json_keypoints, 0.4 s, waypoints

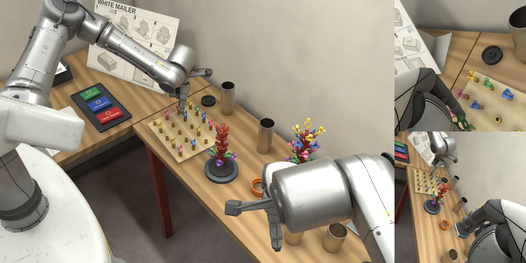R 388 -196 389, 0 0 -100, 71 70 0, 104, tips 9 -10 133, 25 112 135, 7 113 135, -11 113 131. L 622 393 114, -21 -16 -96, -47 -84 25, 8, tips 16 -33 134, 17 -66 136, 7 -48 71, -11 -45 63. Base. Camera 69 -405 960, 43 56 -71, 77 -64 -3
{"right": {"points": [387.5, -195.7, 508.9, 343.4, -239.3, 389.0, 431.7, -152.7, 388.8], "thumb": [8.8, -10.0, 133.1], "index": [24.9, 112.3, 134.9], "middle": [6.5, 112.7, 135.3], "ring": [-11.4, 113.1, 131.3]}, "left": {"points": [647.3, 413.0, 229.9, 615.2, 381.7, 117.7, 628.5, 405.3, 110.8], "thumb": [15.6, -32.8, 134.4], "index": [16.6, -66.0, 135.8], "middle": [6.6, -47.9, 71.4], "ring": [-10.7, -44.9, 62.8]}, "base": [0.0, 0.0, 0.000]}

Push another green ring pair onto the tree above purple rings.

{"right": {"points": [387.5, -195.9, 508.8, 343.4, -239.6, 388.9, 431.8, -153.0, 388.7], "thumb": [8.8, -9.9, 133.1], "index": [24.9, 112.2, 134.9], "ring": [-11.4, 113.0, 131.4]}, "left": {"points": [679.3, 366.5, 236.8, 642.1, 332.3, 127.5, 658.0, 342.5, 120.7], "thumb": [16.4, -40.4, 132.3], "index": [17.6, -58.3, 133.7], "middle": [6.6, -47.8, 70.1], "ring": [-10.6, -45.3, 62.0]}, "base": [0.4, 0.0, 0.000]}
